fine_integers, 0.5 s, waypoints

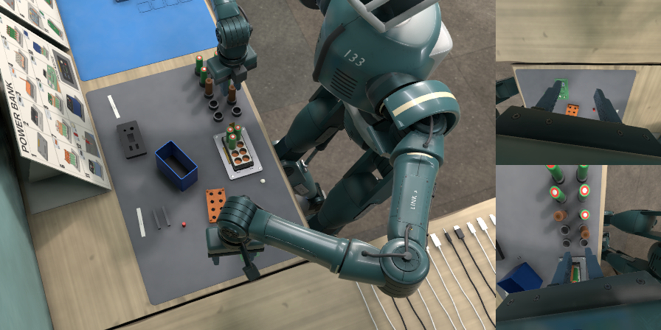R 310 -127 108, 0 0 -100, -98 -17 0, 26. L 457 296 137, 0 0 -100, 98 -22 0, 62. Base. Camera 662 723 1432, -21 -42 -88, -93 35 6
30959,-12654,10797,-24071,20176,102,2586,45698,29609,13736,-24504,-19574,-8,6185,0,0,0

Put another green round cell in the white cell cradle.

29299,-18448,9704,-24973,19244,40,2587,45700,29612,13729,-24498,-19571,-17,6186,3,5,0
